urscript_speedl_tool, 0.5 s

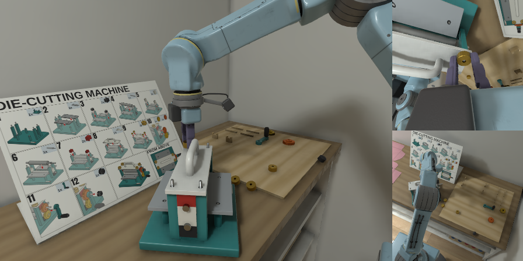R -21 192 487, 0 100 0, -37 0 93, 22. Base. Camera 336, -1 32 95, 100 3 0

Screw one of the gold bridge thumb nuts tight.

speedl(in_tool([0.019, 0.011, 0.000, 0.01, 0.00, 2.04]), a=5)
rq_move(192)
set_base([0.000, 0.000, 0.000])
